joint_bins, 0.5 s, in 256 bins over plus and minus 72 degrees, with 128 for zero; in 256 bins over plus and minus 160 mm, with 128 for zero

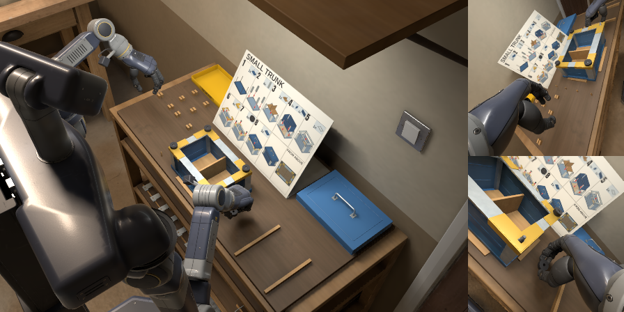R joints 35 14 -76 108 -5 -78 29, 421 -22 69, 0 0 -100, 97 25 0, 17, tips 14 28 124, 24 61 126, 6 61 125, -10 42 57, -22 42 51. L joints 92 72 -73 84 99 -81 -52, 416 453 220, 0 -1 -100, -76 65 0, 34, tips 15 -22 124, 24 -72 126, 6 -71 125, -10 -40 66, -22 -39 60. Torso joints 656. Base. Camera -33 -646 1222, 38 53 -76, 81 -59 0

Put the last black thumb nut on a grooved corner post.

93 154 145 139 143 98 149 7 128 129 128 128 127 128 128 128 128 127 129 127 128 128 128 128 128 128 128 128 128 128 92 128 128 128 128 128 128 128 128 128 128 128 128 128 128 128 128 128 128 128
